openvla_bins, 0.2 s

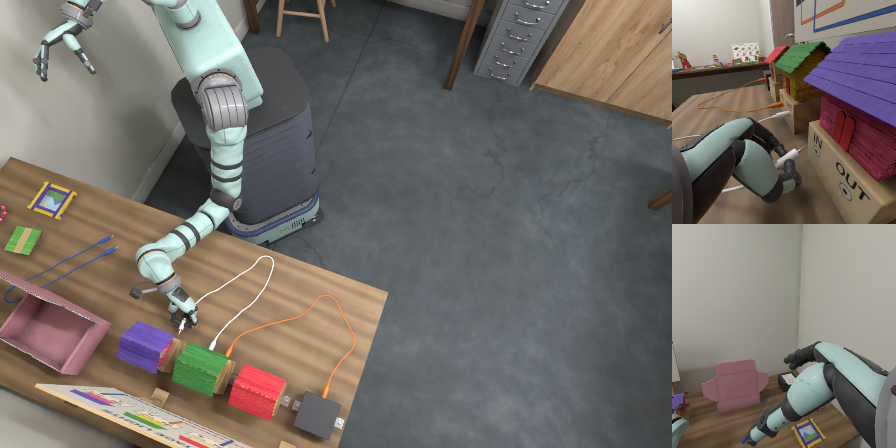R -616 -347 974, 17 94 29, -87 28 -40, 81, tips 13 -10 103, 18 89 104, 3 90 105. L -416 279 1159, -19 86 47, -96 -27 11, 1, tips 17 -29 90, 16 -47 91, 5 -38 53. Base. Camera 1210, 0 -38 -92

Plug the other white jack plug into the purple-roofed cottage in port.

128 128 128 128 128 128 255 128 128 128 128 128 128 128 128 128 127 129 128 128 128 128 0 126 133 133 127 125 131 128 128 127 128 128 128
